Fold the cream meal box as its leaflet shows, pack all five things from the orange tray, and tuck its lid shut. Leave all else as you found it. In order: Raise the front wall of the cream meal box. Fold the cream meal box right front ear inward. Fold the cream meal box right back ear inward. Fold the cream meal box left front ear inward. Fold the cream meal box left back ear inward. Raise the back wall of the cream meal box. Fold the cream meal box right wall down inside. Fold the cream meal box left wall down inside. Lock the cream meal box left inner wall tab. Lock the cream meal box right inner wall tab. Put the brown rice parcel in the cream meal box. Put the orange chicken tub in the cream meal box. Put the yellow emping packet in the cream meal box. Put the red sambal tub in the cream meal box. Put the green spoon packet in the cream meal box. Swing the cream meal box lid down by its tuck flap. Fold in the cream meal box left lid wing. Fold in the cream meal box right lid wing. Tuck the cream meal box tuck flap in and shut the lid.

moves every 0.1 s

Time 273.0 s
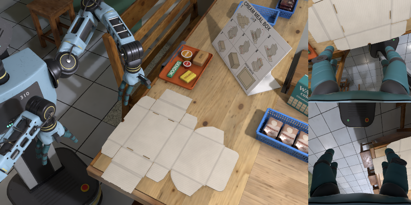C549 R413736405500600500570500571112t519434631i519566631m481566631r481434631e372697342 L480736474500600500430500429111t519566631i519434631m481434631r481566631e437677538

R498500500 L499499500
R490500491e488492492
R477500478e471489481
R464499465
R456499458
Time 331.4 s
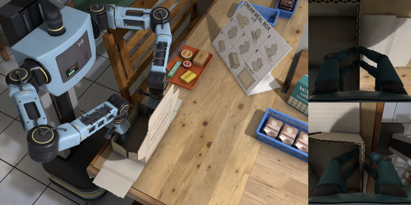C549 R464772441495600503411494545000t519493630i519509631m481510631r481494631e414701386 L503771472500600500546500589000t519503628i519489627m481492627r481506625e506698546

R498476504t500495500i500505500m500505500r500495500e501488500
R497457505t500482500i500517500m500518500r500480499
R495445501500501499500t500470500i500528500m500528500r500469499
R489451483503506498500t500474500i500524500m500523500r500473499
R482464463506513497500t500485500i500515500r500484500
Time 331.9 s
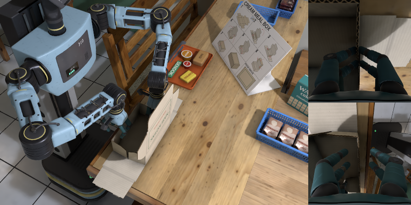C549 R462756440497600504413496548054t519464630i519534631m481534631r481465631e411695385 L503771472500600500546500589000t519502628i519489627m481492627r481506625e506697546

R478479450511523496500m500506500
R476489447516532496500
R477495448520538496500
R478499449522540497500
R479501449524540499500
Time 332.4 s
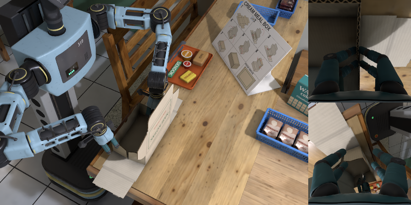C549 R454752420509596526441484579059t519462631i519538631m481538631r481462631e380697378 L503771471500600500546500589000t519502628i519489627m481492627r481506625e506697546

R480503449525539501500 L501502500501500501500
R481506449526539504500 L502499500502499504500
R484510449527538506500 L504495499504499507500
R487515450529536508500 L507492498507500512500
R489519450530535509500 L509490496508500515500
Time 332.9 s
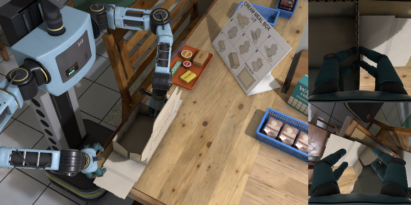C549 R448755401523582552487450585059t519462631i519538631m481538631r481462631e360699382 L504769471492600505545499589000t519502628i519489627m481492627r481506625e506698544

R491522451531533511500 L509490496509500517500
R493524454530531512500 L509491496509500517500
R502530466526526511500 L507493496507500515500
R510535481521519509500 L506495497506500512500
R512529493513512506500e525510494
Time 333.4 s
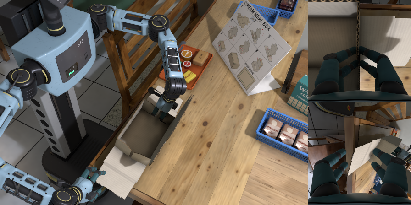C549 R448766386535563569524423559059t519462631i519538631m481538631r481462631e364702381 L507766469473595515546499589000t519502628i519489627m481492627r481506625e504700536

R508519499e517504496 L502499500502500504500
R504508501502503502500
hold
hold
hold
hold
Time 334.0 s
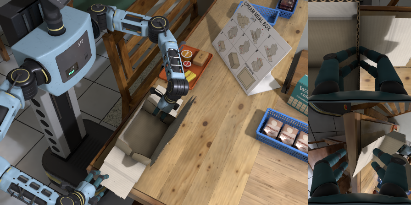C549 R449770386536562570528421555059t519462631i519538631m481538631r481462631e368703380 L507766469471594516546499589000t519502628i519489627m481492627r481506625e504701534

hold
hold
hold
R501499502
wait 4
R508500511500499500500
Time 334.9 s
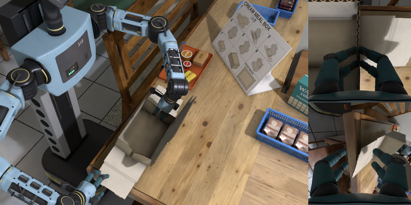C549 R450770387536562570528421555059t519462631i519538631m481538631r481462631e368703380 L507766469471594516546499589000t519502628i519489627m481492627r481506625e504701534

R516501522500498500500 L499501502
R521501531 L497503503497500495500
R519500533 L494506505494500490500
R513499526 L491509506492500485500e505491524
R508499518 L489511507490500482500
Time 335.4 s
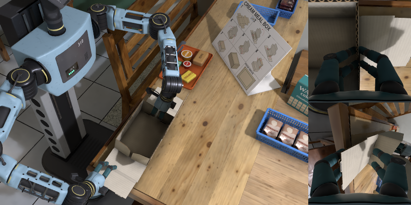C549 R456770397534562571527421555059t519462631i519538631m481538631r481462631e371704380 L505768470482598510546499589000t519502628i519489627m481492627r481506625e505700538

L489515507490500481500
R502499505 L490517506491500483500
R502496507497500501500 L493514504494500489500
R504491511492500504500
R507480517482499509500 L497506503
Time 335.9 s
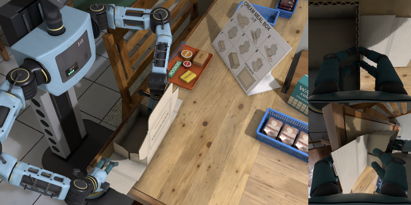C549 R458769400533566568529424559059t519462631i519538631m481538631r481462631e371703380 L503772471500600500545500589000t518502627i519488627m481492627r481506625e506697545

R511470523473499513500t500500501 L498506503500500500500
R513467527466500516500 L498505503
R514470528462500518500
R514479526460501518500e545479497
R512489521461501517500e556478500
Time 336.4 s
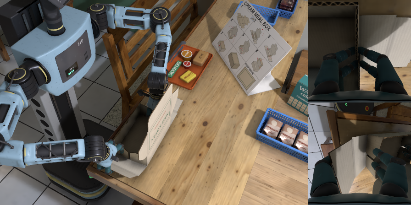C549 R462759409514594531541466584061t519461631i519538631m481538631r481461631e378697379 L503772471501600500545500589000t518501627i519488627m481492626r481506625e506697545

R510497517465501515500t500502500
R508499515473500512500
R508490515494500502500
R508478518517500492500
R509471519535500483500
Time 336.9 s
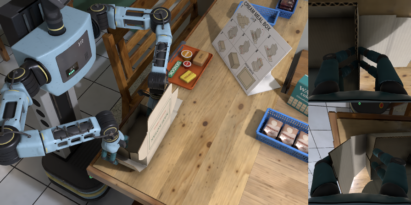C549 R465755414508598517543481588060t519461631i519538631m481538631r481461631e390692379 L503772471501600500545500589000t518501627i519488627m481492626r481506625e506697545

R509469520544499479500t500502500
R510472522547500477500
R512475523547500476500t500502499
R514483526541501479500
R516491528534502482500e496515501
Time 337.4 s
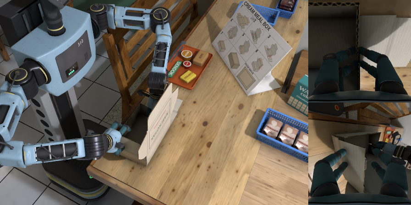C549 R470746425532567567529426560059t519463631i519538631m481538631r481461631e377699379 L503772471501600500545500589000t518501627i519488627m481492626r481506625e506698545

R517501530523502488500e507511500
R516511530512501494500
R513519527500501500500
R511523523491500504500r500503500
R508519516491500505500t500499501
